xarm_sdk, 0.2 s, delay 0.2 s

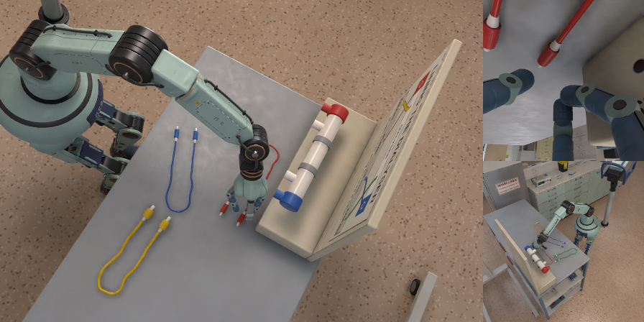R 585 -293 64, 10 -52 -85, 92 -27 27, 19, tips 0 -37 146, 5 3 145, -8 4 147. Base. Camera 518 -580 1393, 2 31 -95, 98 16 7
arm.set_servo_cartesian([584.6, -293.3, 63.7, 162.3, 26.8, 65.3])
arm.set_gripper_position(113)
arm.move_thumb(0.0, -37.2, 146.3)
arm.move_index(5.2, 2.6, 144.7)
arm.move_middle(-8.4, 4.2, 147.2)
base.move(0.0, 0.0, 0.0)

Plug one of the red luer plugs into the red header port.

arm.set_servo_cartesian([584.1, -295.7, 43.8, 165.2, 26.8, 65.8])
arm.set_gripper_position(104)
arm.move_thumb(0.0, -37.4, 146.3)
arm.move_index(3.5, 2.3, 143.8)
arm.move_middle(-6.7, 3.9, 146.7)
base.move(-0.1, 0.2, 0.0)
